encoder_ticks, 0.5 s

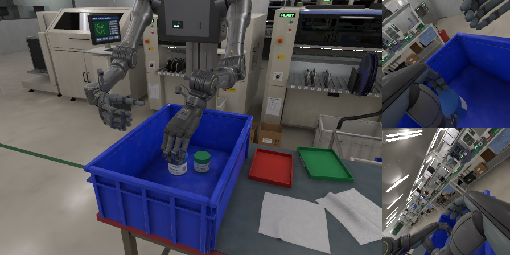R joints 52 0 33 99 -48 -8, 835 83 1080, -13 99 -6, 99 13 -3, 81, tips 18 6 148, 25 105 149, 5 105 149, -15 106 145, -33 108 129. L joints 47 14 55 23 -64 -10, 858 249 956, 1 -3 -100, -97 25 -1, 57, tips 18 -19 148, 25 -94 149, 4 -95 150, -15 -87 145, -33 -103 131. Torso joints 882. Camera 1494 543 1402, -83 -32 -45, -36 93 0
2643,2054,2421,3170,1504,1961,81,18,6,148,25,105,149,5,105,149,-15,106,145,-33,108,129,2579,2208,2679,2309,1322,1935,57,18,-19,148,25,-94,149,4,-95,150,-15,-87,145,-33,-103,131,882

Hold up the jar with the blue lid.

2648,2030,2415,3163,1524,1954,80,18,7,148,25,105,149,5,105,149,-15,106,145,-33,108,129,2691,2244,2692,2568,1072,1583,42,21,-58,137,24,-70,145,5,-80,146,-15,-87,145,-32,-103,131,883
